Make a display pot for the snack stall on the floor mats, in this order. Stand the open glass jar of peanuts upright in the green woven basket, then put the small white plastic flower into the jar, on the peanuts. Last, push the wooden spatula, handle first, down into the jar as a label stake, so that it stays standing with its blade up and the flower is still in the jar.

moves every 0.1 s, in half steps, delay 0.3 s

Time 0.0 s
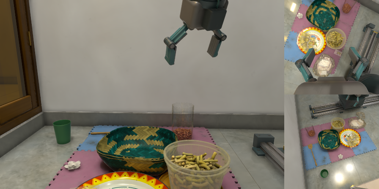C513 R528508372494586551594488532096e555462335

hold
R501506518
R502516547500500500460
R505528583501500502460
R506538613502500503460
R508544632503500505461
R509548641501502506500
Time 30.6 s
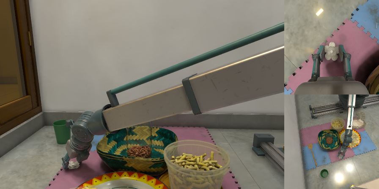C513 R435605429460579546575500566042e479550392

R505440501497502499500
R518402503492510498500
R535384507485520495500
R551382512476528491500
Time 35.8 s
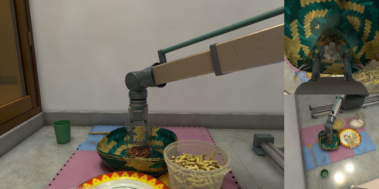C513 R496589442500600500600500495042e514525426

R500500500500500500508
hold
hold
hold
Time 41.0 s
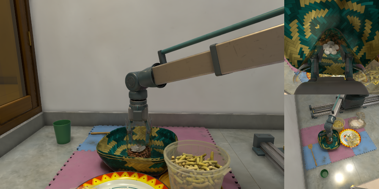C513 R496589442500600500600500495050e514525426

hold
hold
hold
hold
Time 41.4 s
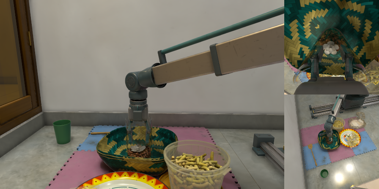C513 R496589442500600500600500495050e514525426

hold
hold
hold
hold
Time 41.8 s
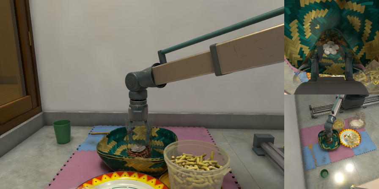C513 R496589442500600500600500495050e514525426

R500470500
R500436500500500500486
R500394500
R499370503
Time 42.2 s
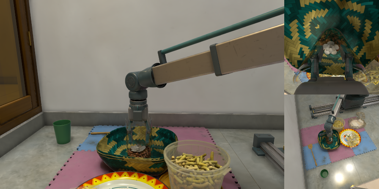C513 R496589442500600500600500495050e514525426

R497364518499504503500
R494374536496510505500
R491412556492524510500
R488452570487534513500
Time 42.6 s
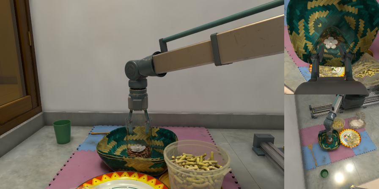C513 R496573442500600500600500495038e514508426

R489486576483544515500
R488502579484546516500
R488512579482548517500
R489518576482548517500
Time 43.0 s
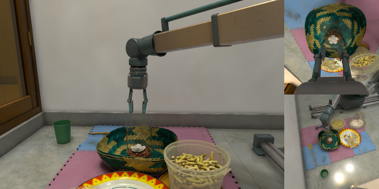C513 R495559451495600496598504482036e516499438

R489522576482548517500
R487524573484548516500
R489526572484548516500
R487528573485548518500
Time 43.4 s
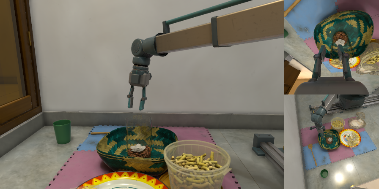C513 R493561462485598489591510459036e518501449

R489530572483548519500
R489532572483546519500
R490534569482546517500
R491536571482548517500
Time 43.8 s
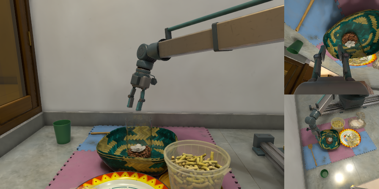C513 R491564473473595486576512436036e522506462

R488538567482548517500
R490540566482548517500
R489542564485548518500
R489546564485548518500
